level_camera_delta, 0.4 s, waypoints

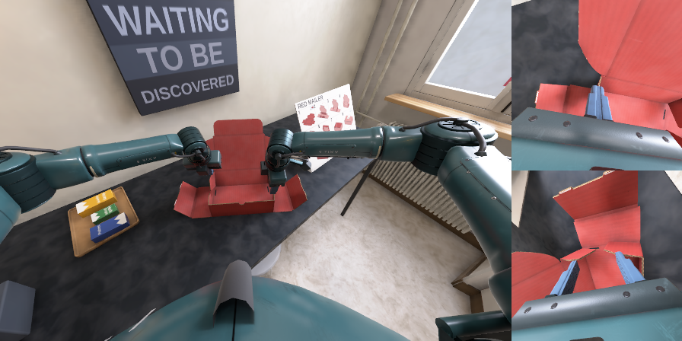R 56 433 423, -3 95 31, 8 31 -95, 67. L -171 428 470, -2 90 44, 100 -1 7, 0. Base. Camera 517, 0 67 74, 100 0 0

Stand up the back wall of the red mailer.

R501511501501500500501 L502523467498500500500 B500500500
